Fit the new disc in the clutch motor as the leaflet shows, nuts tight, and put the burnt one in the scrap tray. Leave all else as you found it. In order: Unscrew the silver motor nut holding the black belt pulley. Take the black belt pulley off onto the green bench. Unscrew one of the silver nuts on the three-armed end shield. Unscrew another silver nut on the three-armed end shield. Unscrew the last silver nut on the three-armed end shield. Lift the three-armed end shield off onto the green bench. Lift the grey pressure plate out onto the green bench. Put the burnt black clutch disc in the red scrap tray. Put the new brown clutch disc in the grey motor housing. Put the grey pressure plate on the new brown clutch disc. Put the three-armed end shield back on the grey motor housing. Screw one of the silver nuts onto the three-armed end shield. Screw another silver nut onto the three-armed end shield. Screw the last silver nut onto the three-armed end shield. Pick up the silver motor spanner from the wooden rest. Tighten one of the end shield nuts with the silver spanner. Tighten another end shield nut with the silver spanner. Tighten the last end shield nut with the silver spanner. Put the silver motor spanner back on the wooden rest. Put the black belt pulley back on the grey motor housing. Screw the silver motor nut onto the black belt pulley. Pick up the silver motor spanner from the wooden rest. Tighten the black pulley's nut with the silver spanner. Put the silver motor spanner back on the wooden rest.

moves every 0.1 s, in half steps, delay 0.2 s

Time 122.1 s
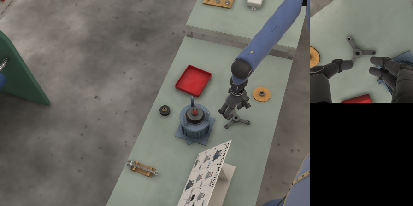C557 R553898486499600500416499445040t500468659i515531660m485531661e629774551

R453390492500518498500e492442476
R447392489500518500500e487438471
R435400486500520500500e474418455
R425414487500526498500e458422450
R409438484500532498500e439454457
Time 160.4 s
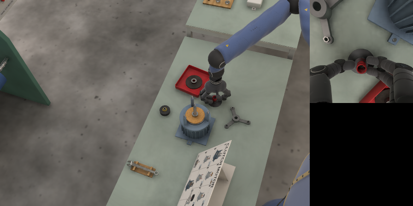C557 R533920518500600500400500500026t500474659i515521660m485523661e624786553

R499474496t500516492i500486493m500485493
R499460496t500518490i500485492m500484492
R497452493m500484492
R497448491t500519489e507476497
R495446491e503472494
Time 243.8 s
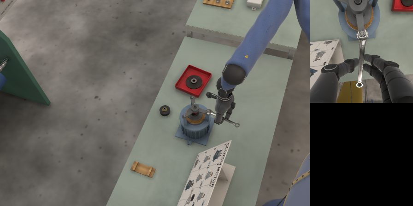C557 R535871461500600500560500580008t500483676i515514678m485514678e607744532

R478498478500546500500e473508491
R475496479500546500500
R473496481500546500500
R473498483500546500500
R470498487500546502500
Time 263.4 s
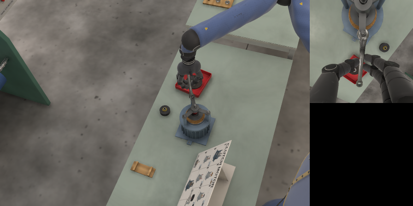C557 R501871514500600500400500496008t500484676i515515678m485514678e604757536

hold
hold
hold
R505496497500504498500
R509496497500508498500
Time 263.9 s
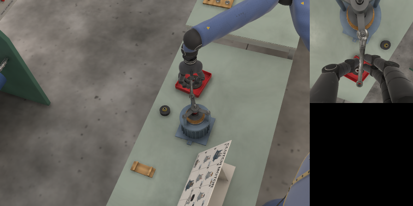C557 R502871514500600500400500503008t500484676i515515678m485514678e605758538

R513496496500516500500
R517496497500522500500
R521496496500526500500e514492502
R521496494500526500500e511476494
R522496492502526500500e513486498
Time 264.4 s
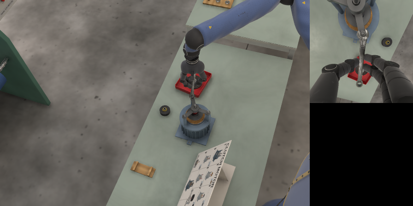C557 R505872514500600499402500518008t500484676i515515678m485514678e607759539

R520496491500528498500e511502506
R520496491500528498500e511508508
R520498491500524500500e511508508
R516498491500518500500
R512496492500512498500
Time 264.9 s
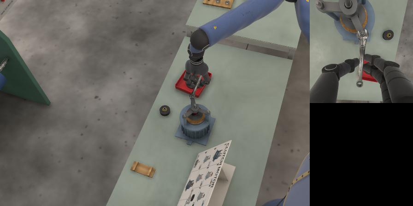C557 R510872513500600500409500542008t500484676i515515678m485514678e611756539

R507496495500506498500
R505496497
R505496497
hold
hold
R500496498500496500500
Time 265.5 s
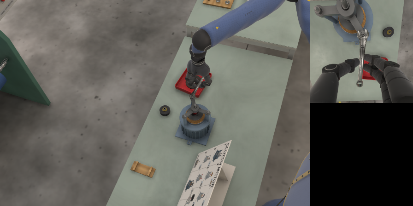C557 R511871512500600500413500550008t500484676i515515678m485515678e613756540

R496496499500492500500
R494496499500490500500
R494496501500490498500
hold
R498496498500496500500
hold
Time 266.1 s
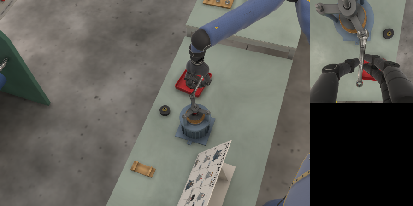C557 R511871513500600500411500545008t500484676i515515678m485514678e611756539

hold
R500498500
R501498504500502500500
R502496513
R505496517
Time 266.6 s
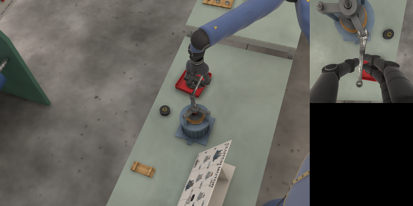C557 R510871513500600500410500543008t500484676i515515678m485514678e611756539

R505496517
R503492515
R501476508502498500500
R498460498502494500500e503482492
R489440482500480500500e495466481
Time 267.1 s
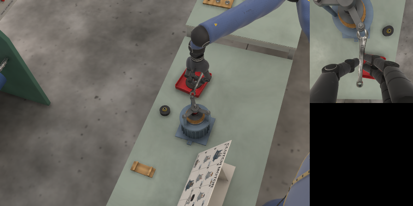C557 R511871518500600499410501544008t500484676i515515678m485514678e613757540

R479430470500462500500e485458473
R469440460500444500500e469460468
R462460451500432500500e457468466
R457478444500426500500e451474465
R455488443500422500500e448480462
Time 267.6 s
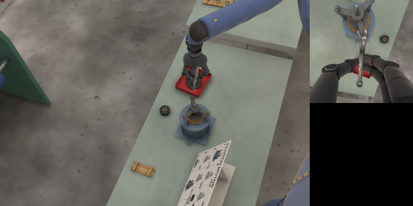C557 R507857513500600500402500518008t500484676i515515678m485514678e611747535

R457492444500420500500e448482462
R458492442500420500500e450482461
R458492442500422500500e450480459
R458496442500422500500e450484459
R457498444500420502500e453484457
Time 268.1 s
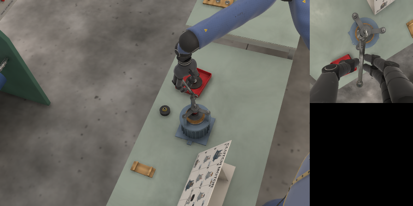C557 R495854498500600500415500447008t500484676i515515678m485514678e598740524

R455498443498420502500e453486455
R458498442500422500500e452486453
R458500442500422500500e452486451
R456502441500420502500e452486449
R457502444500420502500e455488447
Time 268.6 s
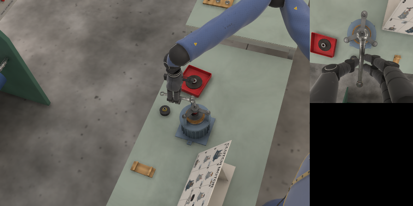C557 R483854483501600500474500403008t500484676i515515678m485514678e584734510

R459506444500422500500e453492445
R457514444500422500500e451498445
R456524441500422502500e448520462
R457534444498422502500e446532470
R457544444498420500500
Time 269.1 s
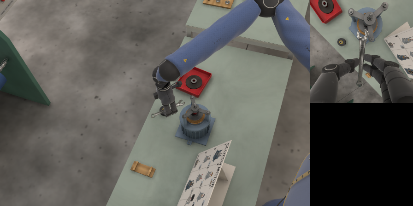C557 R471857468501600500547500412008t500484676i515515678m485514678e572730494

R457550444500420502500e442534459
R458556440500420502500e441546467
R458560442500422502500e442548463
R458564442500422502500e442554463
R455566443500420502500e442558461
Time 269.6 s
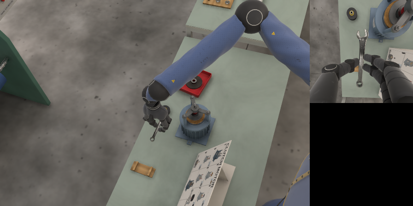C557 R459870453501600500595499468008t500484676i515515678m485514678e557738483

R457566444500420502500e444562462
R458566442500422502500e445568464
R458564442500422502500e446584472
R457564444500422502500e448588470
R459564446500424502500e453588469
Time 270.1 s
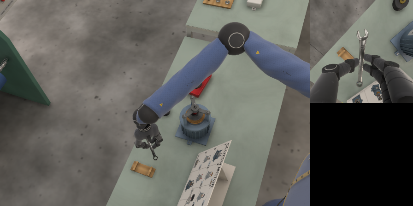C557 R447888438501600500591499541008t500484676i515515678m485514678e541753472

R463556447500430502500e457586470
R472542461500446502500e468570476
R482526474500466502500e481542480
R492510488502484502500e490520486
hold
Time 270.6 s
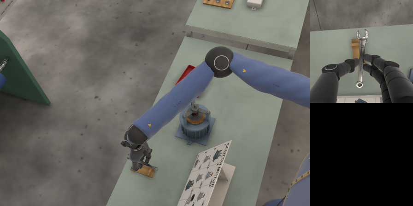C557 R436904425501600500547500588008t500484676i515515678m485514678e530773464

hold
R502498500500500502500
hold
hold
hold
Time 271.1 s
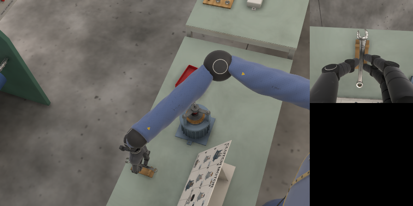C557 R435906423500600500540500591008t500484676i515515678m485514678e529775463

hold
R502496498
R504496501
hold
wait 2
R500506498
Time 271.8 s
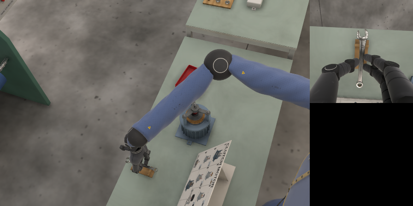C557 R435906424500600500540500591008t500484676i515515678m485514678e529775463

R500516498
R500528498500502500500e489540502
R500534498e490554510
R502534498e491548506
R502524498
R502514498
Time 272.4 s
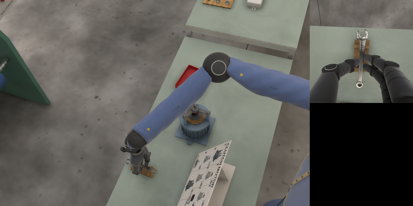C557 R435912424500600500541500591008t500484676i515515678m485514678e528781465

R500506498
R500500498
hold
hold
Rt500506498i500494498m500494498
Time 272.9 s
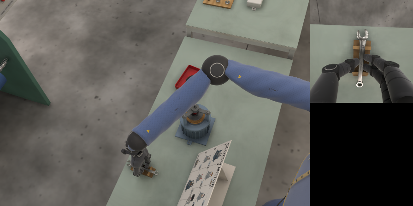C557 R435916424500600500541500591008t500484676i515515678m485514678e527785465

Rt500501500i500499500m500499500
Rt500499500i500502500m500502500
Rt500498500i500503500m500503500
Rt500497499i500504499m500504499
Ri500503500m500503500
hold
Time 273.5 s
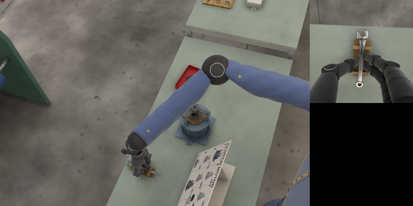C557 R435916424500600500541500591012t500482677i515517678m485516678e527785465

Rt500499500
Ri500501500m500501500
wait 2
R502490498t500499501
R502482498
R500472498
R500468500
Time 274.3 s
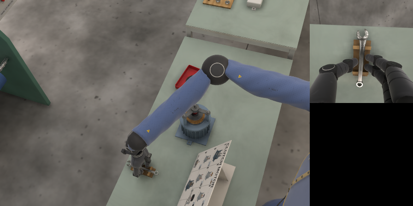C557 R435916423500600500541500591018t500479676i515520678m485520678e527785465

R502472500
R502480498
R500488498
R500494498
hold
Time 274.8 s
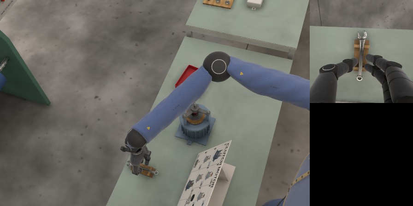C557 R435910424500600500541500591019t500478677i515520678m485520678e529780465

hold
R506492511500506500500t500492500i500508500m500508500
R513488531500514500500t500484500i500516500m500517500
R523488563500524500500t500478500i500522500m500523500
R535490589500534500500i500517500
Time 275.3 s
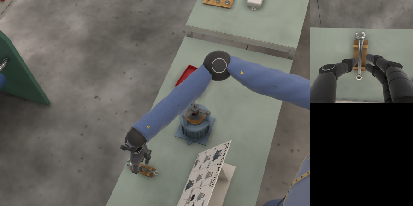C557 R435908426500600500544500590026t500474677i515524678m485523678e529780466

R542490609500542500500
R544492616500546498500
R544492618500546498500
R542494617500546500500
R544494618500546500500
